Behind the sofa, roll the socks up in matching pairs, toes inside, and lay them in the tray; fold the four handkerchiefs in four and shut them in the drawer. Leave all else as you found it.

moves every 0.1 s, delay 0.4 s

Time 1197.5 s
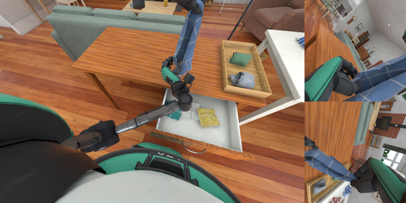C561 R534540354582556493488530595000t515541625i520552626m504548626r488547622l473549609e564500281 L524584350540500592592500460014t515468624i521439626m504438625r488438621l472436609e453600268 E515554

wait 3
L499499497
L499499496
L499499497
hold
hold
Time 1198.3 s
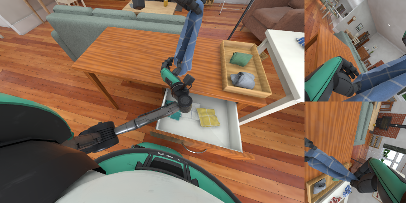C561 R534540354582556493488530595000t515541625i520552626m504548626r488547622l473549609e564500281 L524584348539500592592500461016t515469624i521438626m504438625r487437621l472435609e452601267 E515554

hold
Lt500495500i500506500m500505500r500505500l501505500
hold
Li500507499m500505500r500505500l500505500
Lt500496500i500507499m500505500r500505500l500505500
Lt500496500i500506500m500505500r500505500l500505500
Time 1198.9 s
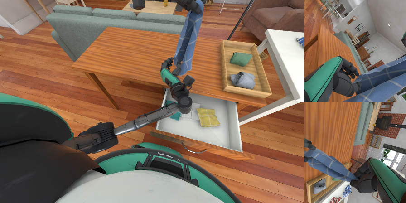C561 R534540354582556493488530595000t515541625i520552626m504548626r488547622l473549609e564500281 L524584347539500592592500461016t515469624i521438626m504438625r487437621l472435609e451601266 E515554

Lt500496500m500505500r500505500l500505500
Lt500496500i500506499m500505500r500505500l500505500
Lt500495500m500506500r500505500l500505500
Lt500493499m500506499r500505500l500505500
Lt500492498i500506498m500503498
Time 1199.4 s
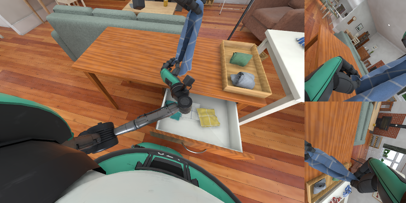C561 R534540354582556493488530595000t515541625i520552626m504548626r488547622l473549609e564500281 L524584347539500592592500461000t515462624i521447626m504446626r487446622l472444609e451601266 E515554

Lt501484494i499510496m501505496
Lt502477491i498514494m501507496
Lt502477491
hold
hold
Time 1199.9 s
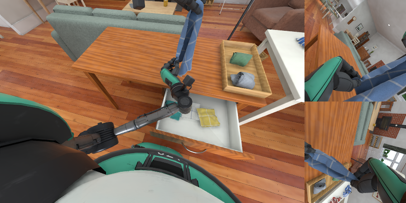C561 R534540354582556493488530595000t515541625i520552626m504548626r488547622l473549609e564500281 L524584347539500592592500461000t515462626i521449626m503448627r487452622l472450609e451601266 E515554

hold
hold
hold
hold
hold
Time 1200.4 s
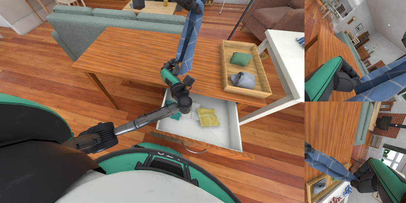C561 R534540354582556493488530595000t515541625i520552626m504548626r488547622l473549609e564500281 L524584347539500592592500461000t514461625i518449626m504449626r487453622l472451609e451601266 E515554

hold
hold
hold
hold
hold
hold
